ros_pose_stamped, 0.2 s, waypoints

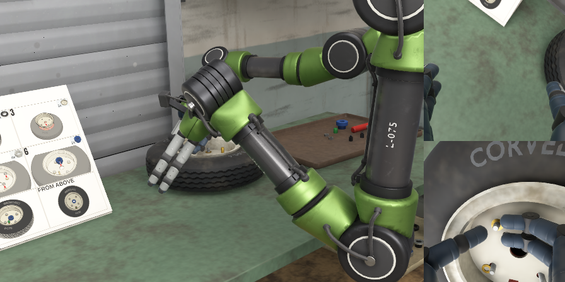R 757 67 57, 10 19 -98, 14 -98 -17, 13, tips 0 -16 129, 12 15 131, -12 14 131. L 500 297 152, 58 10 -81, 43 -88 20, 126, tips 0 75 146, 12 -74 146, -12 -74 146. Base. Camera -339 933 505, 72 -63 -29, -67 -75 -4
right_pose: {position: {x: 0.7566, y: 0.0665, z: 0.0573}, orientation: {x: -0.992, y: -0.064, z: -0.058, w: 0.092}}
right_gripper: {position: 0.0135}
right_thumb: {thumb_x: 0.0000, thumb_y: -0.0161, thumb_z: 0.1292}
right_index: {index_x: 0.0115, index_y: 0.0148, index_z: 0.1309}
right_middle: {middle_x: -0.0115, middle_y: 0.0142, middle_z: 0.1307}
left_pose: {position: {x: 0.4996, y: 0.2975, z: 0.1516}, orientation: {x: 0.920, y: 0.245, z: 0.306, w: 0.028}}
left_gripper: {position: 0.1261}
left_thumb: {thumb_x: 0.0000, thumb_y: 0.0748, thumb_z: 0.1456}
left_index: {index_x: 0.0115, index_y: -0.0741, index_z: 0.1464}
left_middle: {middle_x: -0.0115, middle_y: -0.0739, middle_z: 0.1465}
base: {forward: 0.0000, left: 0.0000, turn_left: 0.000}

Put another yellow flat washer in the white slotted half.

right_pose: {position: {x: 0.7559, y: 0.0522, z: 0.0841}, orientation: {x: -0.994, y: -0.038, z: -0.054, w: 0.091}}
right_gripper: {position: 0.0138}
right_thumb: {thumb_x: 0.0000, thumb_y: -0.0164, thumb_z: 0.1294}
right_index: {index_x: 0.0115, index_y: 0.0149, index_z: 0.1308}
right_middle: {middle_x: -0.0115, middle_y: 0.0139, middle_z: 0.1304}
left_pose: {position: {x: 0.4995, y: 0.2975, z: 0.1517}, orientation: {x: 0.920, y: 0.245, z: 0.306, w: 0.029}}
left_thumb: {thumb_x: 0.0000, thumb_y: 0.0741, thumb_z: 0.1459}
left_index: {index_x: 0.0115, index_y: -0.0737, index_z: 0.1463}
left_middle: {middle_x: -0.0115, middle_y: -0.0734, middle_z: 0.1468}
